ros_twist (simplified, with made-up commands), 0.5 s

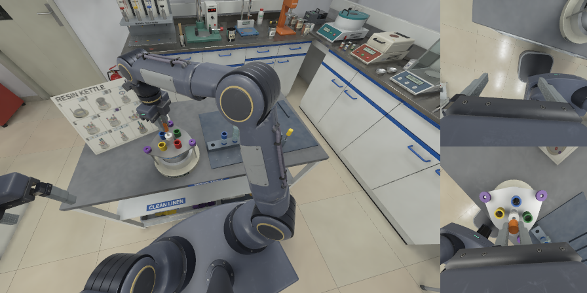R 479 29 243, 0 1 -100, 75 -66 0, 20. L 271 341 286, 0 0 -100, 0 -100 0, 110. Base. Head -22 55. Camera 38 -26 659, 53 -22 -82, -37 -93 0

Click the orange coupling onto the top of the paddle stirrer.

right_twist: {linear: {x: 0.002, y: 0.000, z: 0.004}, angular: {x: -0.01, y: 0.00, z: 0.00}}
right_gripper: {position: 0.000}
left_twist: {linear: {x: 0.000, y: 0.000, z: 0.000}, angular: {x: 0.00, y: 0.00, z: 0.00}}
left_gripper: {position: 0.110}
cmd_vel: {linear: {x: 0.000, y: 0.000}, angular: {z: 0.000}}
head: {pan: 0.00, tilt: 0.00}
